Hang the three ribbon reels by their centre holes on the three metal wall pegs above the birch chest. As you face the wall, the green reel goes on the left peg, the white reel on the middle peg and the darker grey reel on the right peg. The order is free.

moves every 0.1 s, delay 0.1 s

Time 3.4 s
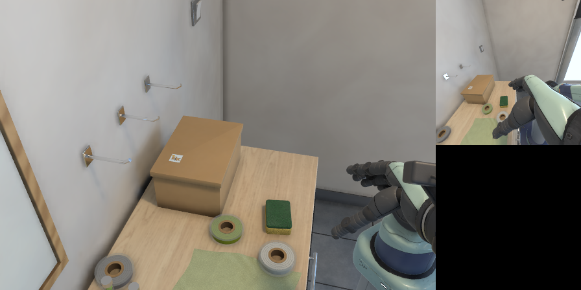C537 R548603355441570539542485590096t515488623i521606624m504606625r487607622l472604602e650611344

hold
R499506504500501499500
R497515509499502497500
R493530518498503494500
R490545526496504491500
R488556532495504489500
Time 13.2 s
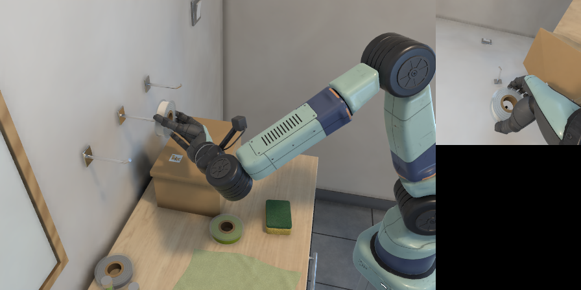C537 R468624443415470543526549583083t515499624i521596625m504596625r488593622l473591609e580581420

R468508509
R472509508
R478510506
R485509504500499500500
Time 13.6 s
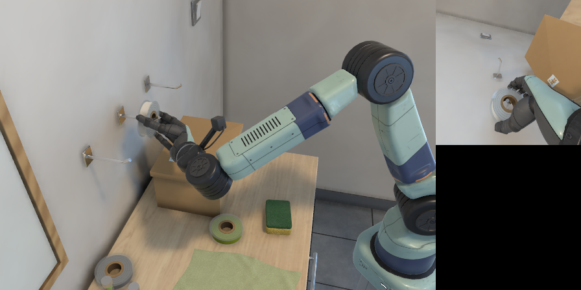C537 R458626446415470543526549583083t515499624i521596625m504596625r488593622l473591609e572585421

R491506502
hold
hold
hold
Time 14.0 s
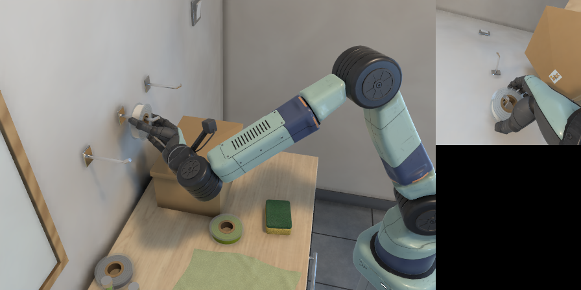C537 R455628447415470543525549584083t515499624i521596625m504596625r488593622l473591609e570587421

Rt502519501i499488502
hold
R501500500t501509501i499494501m500497500l500501500
Rt499500500i500500499m500499500l500501500
R502500500t499498500i500502500m500502500r500502500l500502499
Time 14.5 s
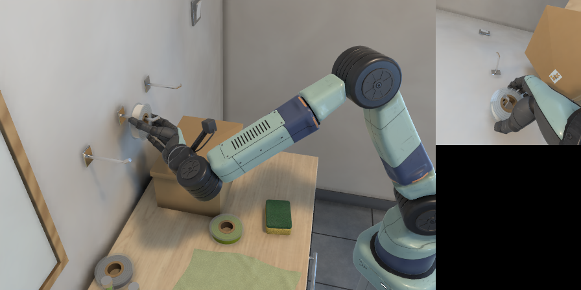C537 R455628447415470543525549584083t516498624i521597625m504596625r488593622l472591608e570587421

Rt499496500i501504500m500505500r500505500l500503499
R502500499t500491499i500506500m500510500r500512500l500508496
R503500499t500491498i500506499r500511500l499513494
R506500498t500494499i500505499m500505500
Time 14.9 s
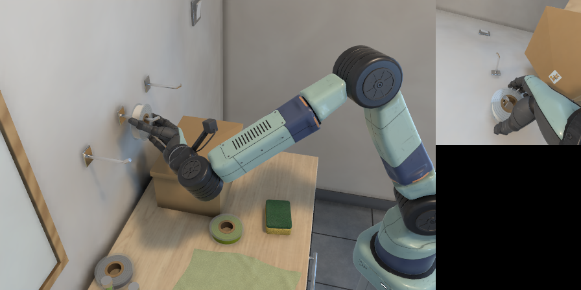C537 R455628447415470543525549584096t515491624i521603625m504604625r488602622l473595607e571586421

R511500497r500503500
R523500493l500503498
R540500489500500499500t500501500
R550502484500500495500
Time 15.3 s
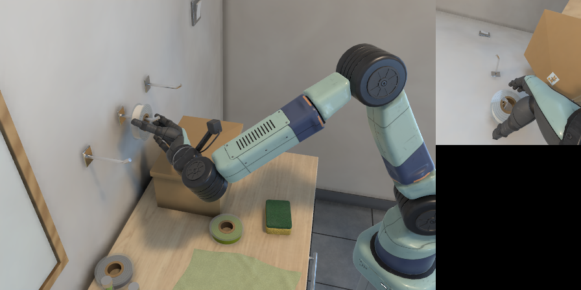C537 R460628446415470543525549584096t515487623i521606624m504607625r487607622l472603603e575584420

R551504482499500488500
R544507480499500481500
R539509479498499477500
R536511479498499476500
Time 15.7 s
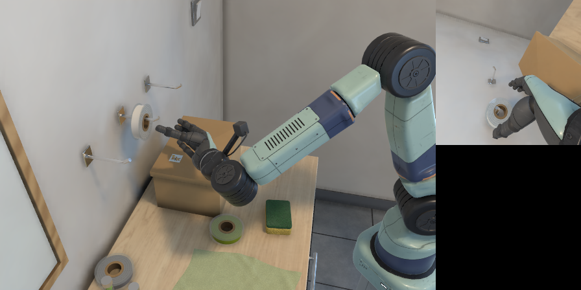C537 R475630440411482543531546583096t515488623i521606624m504607625r487607622l473601604e588578418

R535513479498498476500
R533514479497498476500
R531514479497498476500
R529515480497498476500
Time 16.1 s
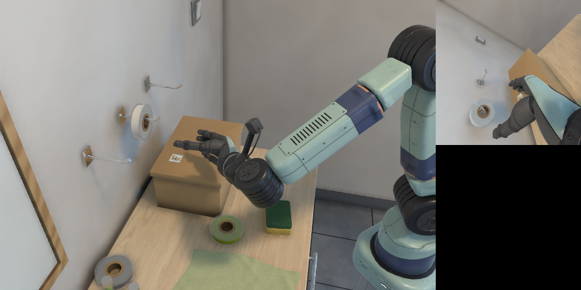C537 R486635433409507541540538583096t515488623i521606624m504607625r487607622l473601604e598575417

R528517481497498476500
R526519482497497475500
R524521483497497476500
R522523484497496476500
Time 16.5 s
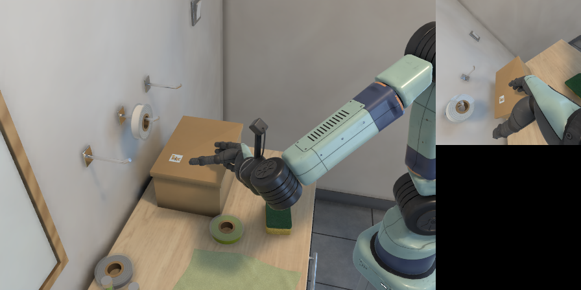C537 R495641427413532538547529583096t515488623i521606624m504607625r487607622l473602604e603573416

R520525485497496476500
R518527486497496476500e496501504
R516529487497496476500
R514531489497496476500
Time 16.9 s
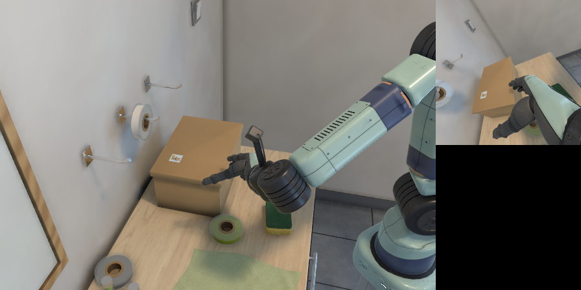C537 R502650422423555533550519585096t515488623i521606624m504607625r487607622l473602604e603574417

R511532491497495476500
R509534492497495476500
R507535493497494476500
R505536493497494476500
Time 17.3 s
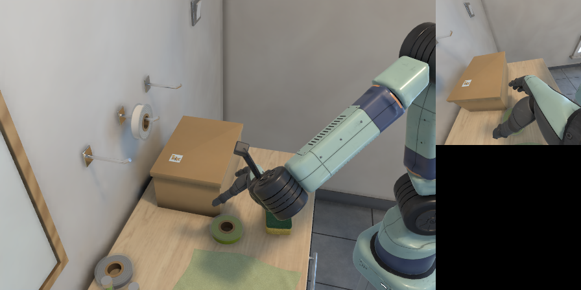C537 R506661419439574527549508587096t515488623i521606624m504607625r487607622l473602603e597575418

R503537494497494476500
R501536495497495478500
R500532496498495481500
R500524497499496486500
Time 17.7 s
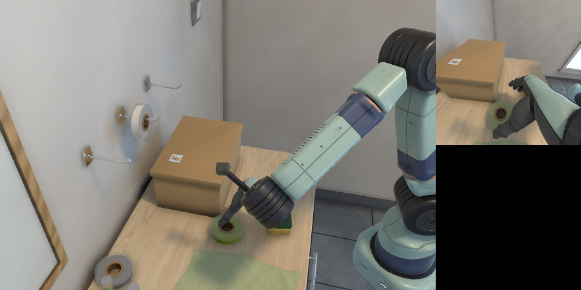C537 R508674417458588522544499590096t515488623i521606624m504607625r487607622l473602603e587578419

R500515498l499502499
hold
hold
hold
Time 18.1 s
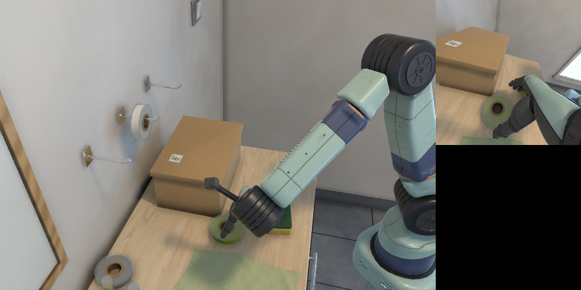C537 R508679416466592520541495591096t515488623i521606624m504607625r487607622l472604602e584580419

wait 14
R496509502
R493519504
R489530507
R488534507
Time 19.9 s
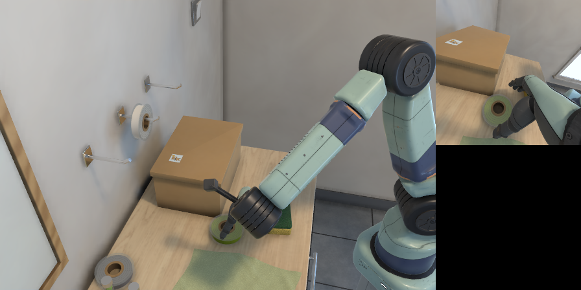C537 R507682417466592520541495591096t515488623i521606624m504607625r487607622l472604602e580581420

R490530506
R492522504
R496513503
hold
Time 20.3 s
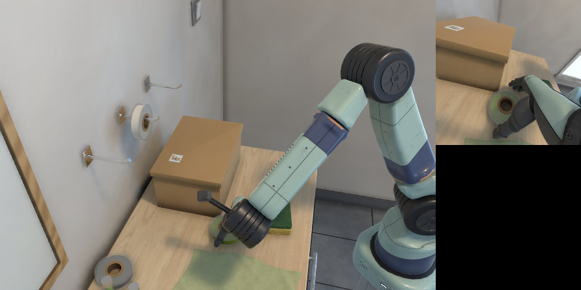C537 R504691419466592520541495591096t515488623i521606624m504607625r487607622l472604602e574585420

hold
hold
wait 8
Rt500511502i500491501m500495500r500495500l500497502
hold
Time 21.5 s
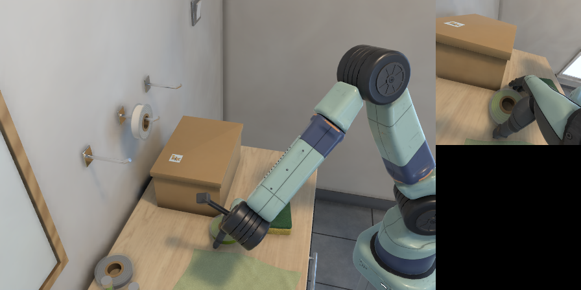C537 R504692419466592520541495591096t515490623i521604625m504606625r487606622l472604603e573585420

Rt500510501i500492501m500495500l500497502
Rt500503500i500497500m500495500r500497499l500496502
Rt500499500i500499500m500495500r500496499
Rt500502500i500498500m500499500r500495500l501495502
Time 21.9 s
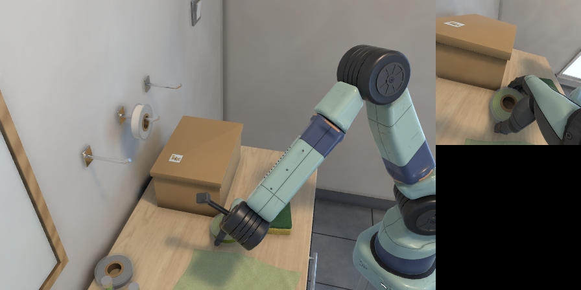C537 R504692419466592520541495591088t515496624i521598625m504600625r488600621l472598606e573585420

Rt500511501i500496501r500494500l500497501
Rt500519501i500492501m500499500
Rt501522501i500489502m500495501
Rt501520501i499488502m500494501r500498500
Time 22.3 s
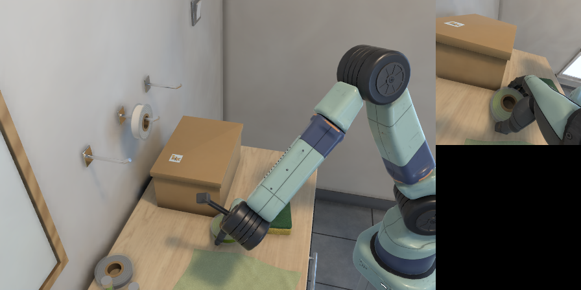C537 R504692419466592520541495591085t515499624i521598625m504601625r488595621l473591608e573585420

R500496497500501502500i499487502m500493501r500497500l499502499e501499502
R500488492501501505500i499487501
R500477486502503511500
R499466479504504517500t500520500r500497501
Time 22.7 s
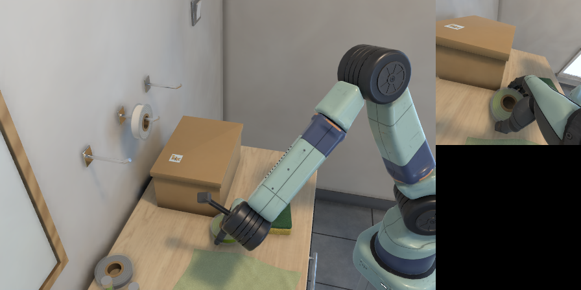C537 R504689417462590521543497590084t515499624i521596625m504600626r487594621l473590609e575584420

R498458476504505522500
R496454475504505524500
R494454477504505525500
R493454480504505525500r500499500
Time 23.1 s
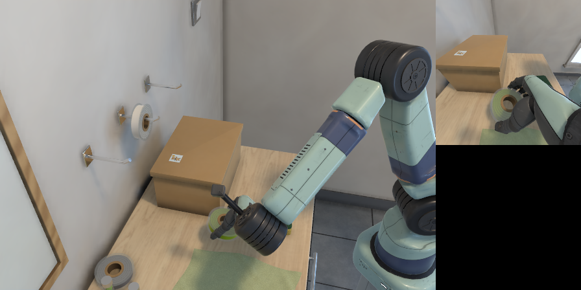C537 R502675410443577528547504588084t515499624i521596625m504599626r487594622l473590609e582580415

R490455483503504526500
R488456486502504526500
R486457488502503526500
R484458490502504526500
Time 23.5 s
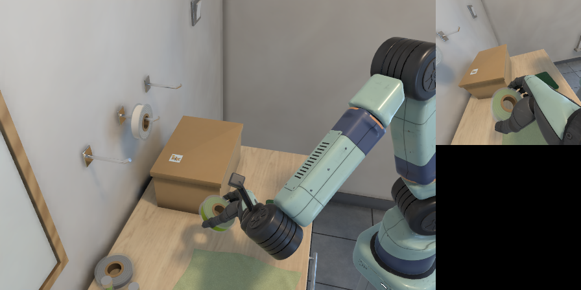C537 R498660405425557533549515586084t515499624i521596625m504600626r487594622l473590609e587578412

R483459491502504526500
R481461492502504526500
R479464494503504526500
R476466496503503526500e489504496
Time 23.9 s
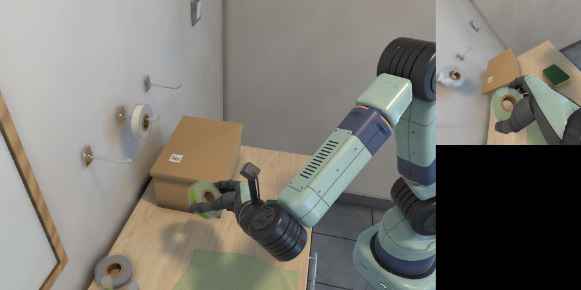C537 R491646402413533537546527584084t515499624i521597625m504600626r487594622l473590609e588578410

R473468498503504526500
R471470499503503526500
R469473500503503526500
R467475501503503526500
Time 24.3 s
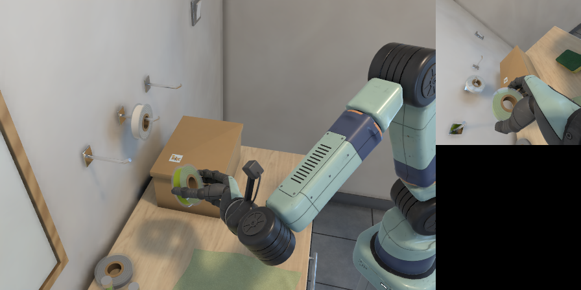C537 R482635402409507541541537584084t515499624i521597625m504600626r487594622l473590609e582580409

R465477502503503526500
R463478502503503526500
R465481502503502524500
R469484501503501521500
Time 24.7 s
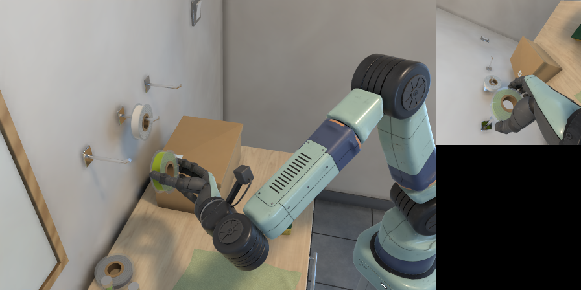C537 R471627403413480544532545584084t515499624i521597625m504600626r487594622l473590609e574585405

R477488502502501516500
hold
hold
hold
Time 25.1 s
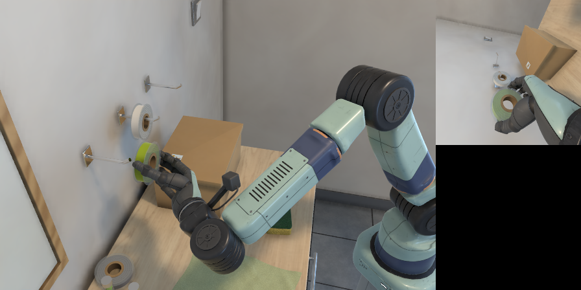C537 R465624403417467545526547584084t515499624i521597625m504600626r487594622l473590609e569588403

R500500500
hold
R499500500
R492499501500498499500
R485499502500497499500
R476500504
R471502506
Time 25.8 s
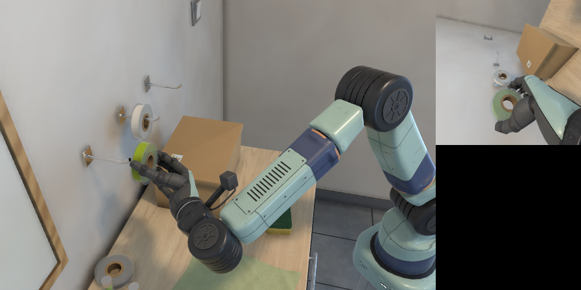C537 R463623403416468543525547584084t515499624i521597625m504600626r487594622l473591609e568589404

R468504508
R467506509
R468508509
R472510508
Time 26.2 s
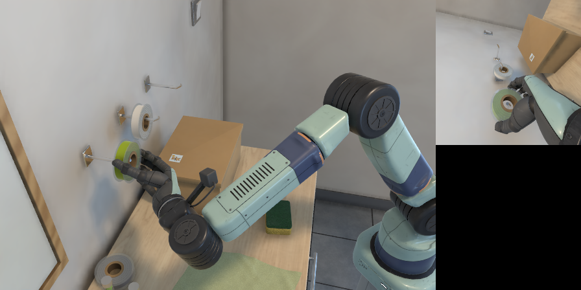C537 R453625406415468543525547585084t515499624i521597625m504600626r487594622l473591609e562594403

R478510506
R485509504
R491506502
hold
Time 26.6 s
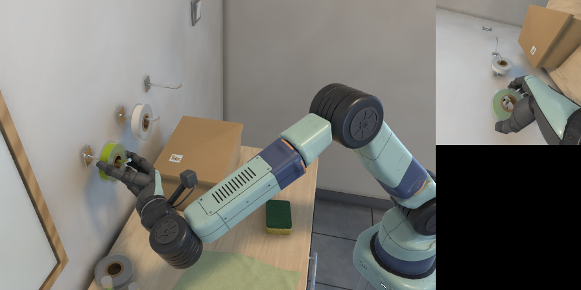C537 R446628407415468542525547585084t515499624i521597625m504600626r487594622l472591608e557598403

hold
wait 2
R501500500t500510501i500494501m500497500r500499500l500501500
Rt500500501i500499500m500499500r500500501l500499500
R502500500t500498500i500502500m500502500r500502500l500502499
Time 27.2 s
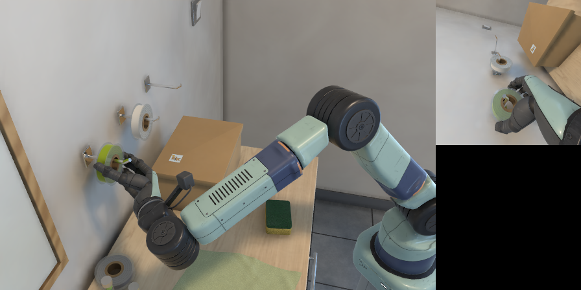C537 R445628408415468542525547585085t514498624i521597625m504600626r487595622l472592608e557598403

R502500499t500497500i500504500m500505500r500505500l500504498
R503500499t501490498i500509499m500506500r500509500l500511495
R504500499t501489498i500508499r500508500l500510495
R509500498t501493499i500504499r500507499l500507497
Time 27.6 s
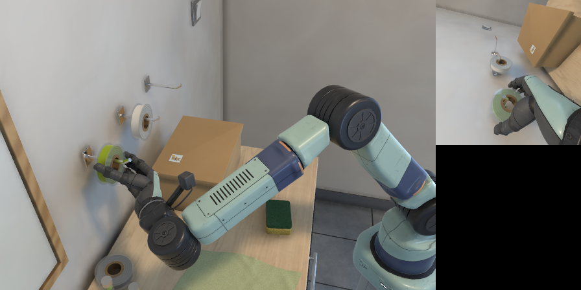C537 R446628407415468542525547585096t515489623i521606624m504605626r487603622l472600604e558597403

R517500496l500503498
R532500491500499499500
R543501487501498497500l500501499
R539504486503495492500t500501500
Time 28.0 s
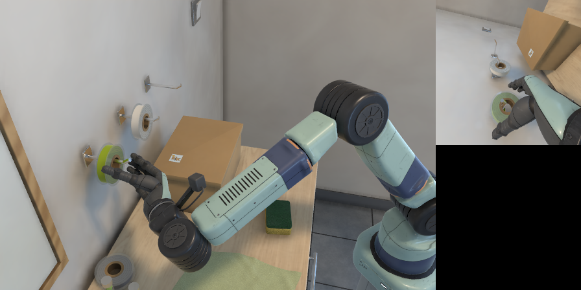C537 R454628405415469541524547585096t515487623i521602625m504606626r487606621l473601604e563593403

R526508488505492486500
R512511491506490481500
R506513492506489479500
R503514493507488478500
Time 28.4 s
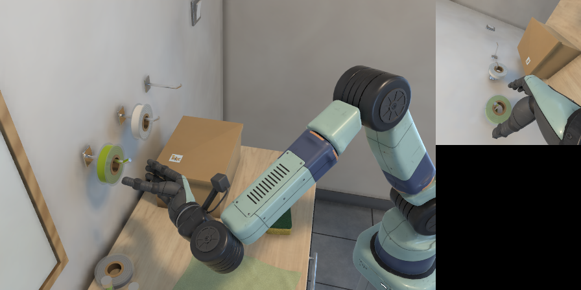C537 R460632401407482531523538590096t515488623i521602625m504606626r487607621l473601604e570587405

R503514493507488478500
R502515494508488478500e513491512
R501516495507488478500
R498517496508488478500
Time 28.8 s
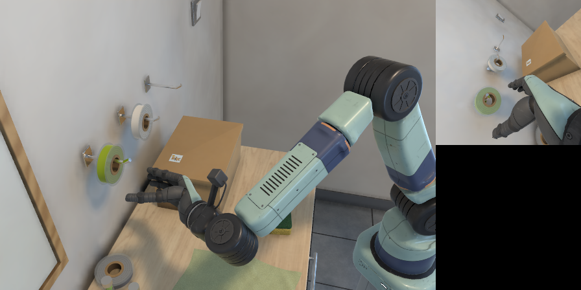C537 R461637399402503518519525595096t515488623i521602625m504606626r487607621l473601604e574585408

R497518495507488478500
R494520496507488478500
R493521495507488478500
R491522495507488478500
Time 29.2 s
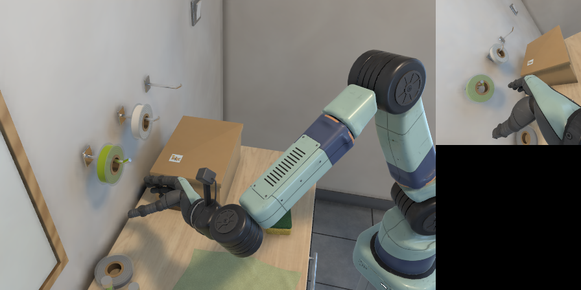C537 R459644397404526507510513599096t515488623i521602625m504606626r487607621l473601604e576583411

R490522495507488478500
R489523495507488478500
R487524495507488478500
R486525495507488478500
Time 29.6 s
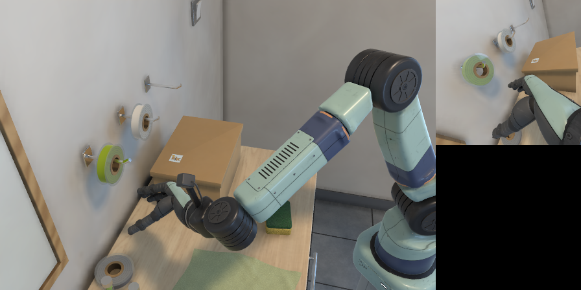C537 R456652395412548497499504600096t515488623i521602625m504606626r487607621l473601604e574584413

R485527494507488478500
R485527495507488478500
R484528494507487479500
R484528494507487479500
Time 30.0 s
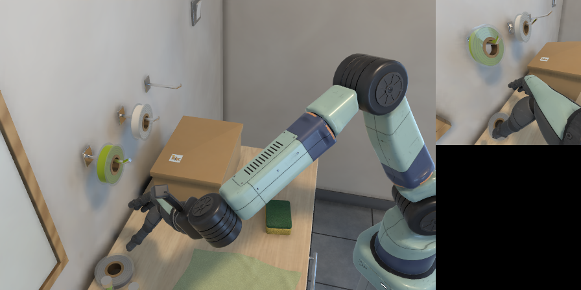C537 R452662393427568491486498599096t515488623i521602625m504606626r487607621l473602604e569588414

R483529494507486479500
R483530494507486479500
R482531493507486480500
R484528493506487482500
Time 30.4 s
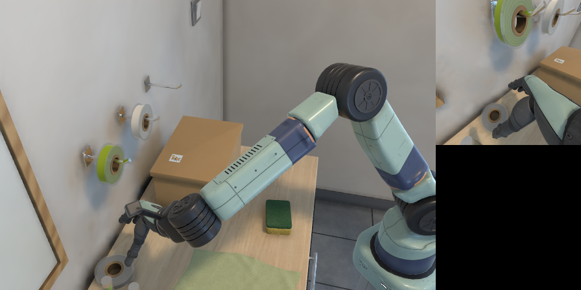C537 R448672391446584488471495596096t515488623i521602625m504606626r487607621l473602604e561593416

R486524495505489486500
R491516498503493491500
hold
hold
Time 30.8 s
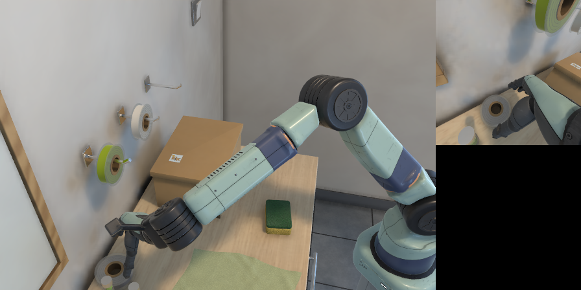C537 R444678389459590487461495592096t515488623i521602625m504606626r487607621l473602604e555599417

hold
hold
hold
hold
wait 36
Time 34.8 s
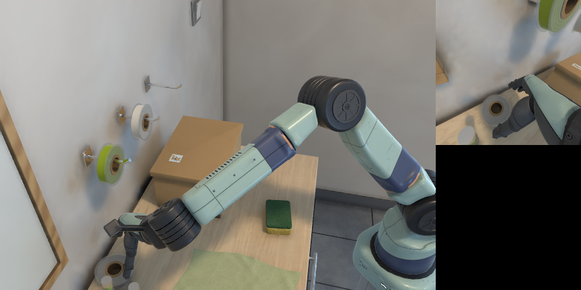C537 R444678389459590487461496592096t515488623i521604625m504606626r487607621l472603603e555599417

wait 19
R496510498t500502501i500499500m500498500r500498500l499500500
R492520497
R487531496
R486533496i500503499
R487529496l500501499
